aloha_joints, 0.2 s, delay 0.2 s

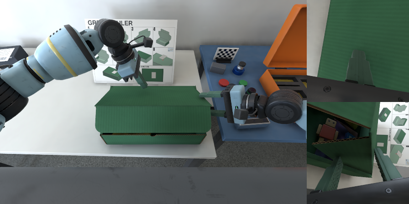R joints 61 68 -64 122 81 -27 -92, 450 -183 944, 43 72 -55, 50 32 80, 57. L joints 89 23 -70 82 90 -82 -36, 523 35 963, -10 -42 -90, -99 2 10, 0. Torso joints 469. Base. Head 0 54. Camera 145 0 1378, 58 0 -81, 0 -100 0
[1.557, 0.398, -1.228, 1.428, 1.571, -1.430, -0.620, 0.00, 1.070, 1.194, -1.122, 2.130, 1.421, -0.475, -1.609, 0.52, 0.469, 0.000, 0.000, 0.000, 0.001, 0.947]

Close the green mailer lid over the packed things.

[1.530, 0.406, -1.236, 1.455, 1.553, -1.410, -0.604, 0.00, 1.070, 1.194, -1.122, 2.129, 1.422, -0.474, -1.610, 0.52, 0.469, 0.000, 0.000, 0.000, 0.001, 0.944]
